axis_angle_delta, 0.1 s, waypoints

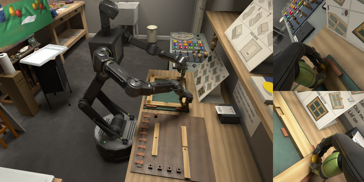R 615 -181 59, 0 0 -100, 85 53 0, 23, tips 16 30 123, 23 68 125, 6 67 124, -10 41 64, -21 40 58. L 610 177 60, -1 0 -100, -19 -98 0, 22, tips 16 -31 123, 23 -68 125, 6 -67 124, -10 -40 64, -22 -39 58. Base. Camera 470 -1186 926, -16 77 -61, 98 18 -3

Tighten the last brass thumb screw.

right position: 0.0 0.0 -0.4; rotation: -0.14 -0.01 0.99 0.9; gripper: 3.2; thumb: -0.1 -0.6 0.1; index: 0.0 0.2 0.1; middle: 0.0 0.3 0.1; ring: 0.0 0.0 0.1; little: 0.0 0.0 0.1
left position: 0.0 0.0 -0.3; rotation: -0.02 -0.02 -1.00 0.7; gripper: 3.3; thumb: 0.0 0.8 0.1; index: 0.0 -0.2 0.0; middle: 0.0 -0.4 0.1; ring: 0.0 0.0 0.1; little: 0.0 0.0 0.2
base: 0.0 0.0 0.0
